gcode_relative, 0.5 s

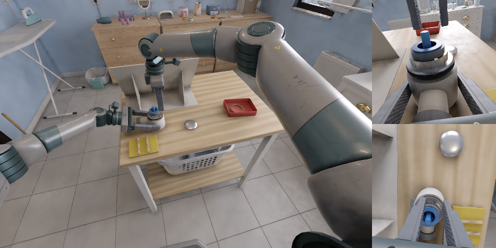R 709 -4 133, 0 -1 -100, -100 1 0, 32. L 716 31 29, 6 -94 -33, -100 -7 0, 83. Camera 136 -13 594, 68 -13 -72, -18 -98 0

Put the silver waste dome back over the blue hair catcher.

T1 G91 G1 X-19.6 Y-92.9 Z-59.1 A0.2 B0.1 C0.1 S86.5
T2 G91 G1 X0.0 Y0.1 Z0.0 A0.0 B0.0 C0.0 S73.5
